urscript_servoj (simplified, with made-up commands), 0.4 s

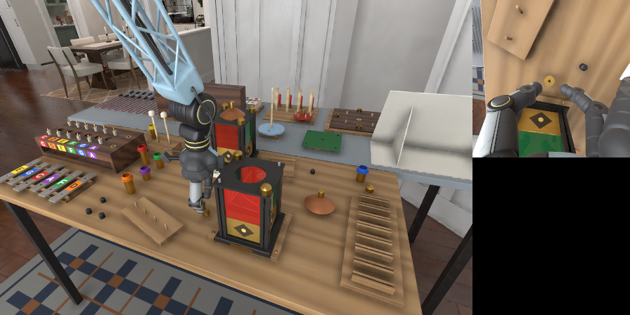R joints 7 31 -6 121 12 27 -27, 603 -108 63, 3 3 -100, 100 8 3, 33, tips 0 -30 176, 30 125 157, 0 27 178, -30 125 157. Torso joints 481. Base. Camera 99 -362 541, 81 25 -53, 27 -96 -4
servoj([0.1250, 0.5493, -0.1069, 2.1155, 0.2089, 0.4675, -0.4793])
rq_move(199)
set_thumb([0.000, -0.030, 0.176])
set_index([0.030, 0.125, 0.157])
set_middle([0.000, 0.027, 0.178])
set_ring([-0.030, 0.125, 0.157])
set_torso([0.481])
set_base([0.000, 0.000, 0.0000])

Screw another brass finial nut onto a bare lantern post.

servoj([0.1659, 0.5872, -0.0757, 2.1136, 0.2287, 0.4382, -0.5123])
set_index([0.030, 0.124, 0.156])
set_ring([-0.030, 0.124, 0.156])
set_base([0.000, 0.000, -0.0001])
